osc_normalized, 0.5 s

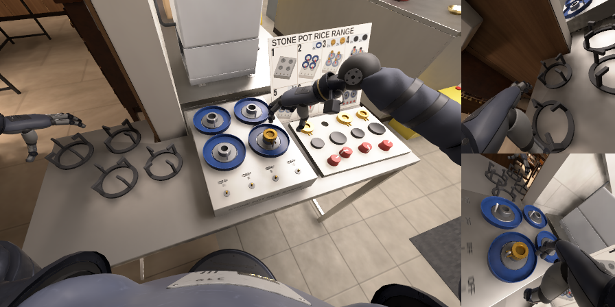R 540 -127 122, 3 0 -100, 42 91 1, 72, tips 15 3 124, 24 90 125, 7 90 125, -10 40 65, -21 39 59. L 434 587 70, 0 -1 -100, -89 45 -1, 96, tips 15 35 107, 21 -129 108, 4 -129 109, -12 -130 106, -31 -124 84. Base. Camera 122 7 526, 58 5 -82, 9 -100 0

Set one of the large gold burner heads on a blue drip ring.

[0.411, -0.523, -0.241, 0.006, 0.040, -0.029, -0.51, 0.000, 0.000, 0.000, 0.000, 0.000, 0.000, 0.000, 0.000, 0.000, 0.000, -0.001, 0.007, -0.003, 0.000, 0.008, 0.000, 0.000, 0.000, 0.000, 0.000, 0.000, -1.00, 0.000, 0.000, 0.000, 0.000, 0.000, 0.000, 0.000, 0.000, 0.000, 0.000, 0.000, 0.000, 0.000, 0.000, 0.000, 0.000, 0.000, 0.000]
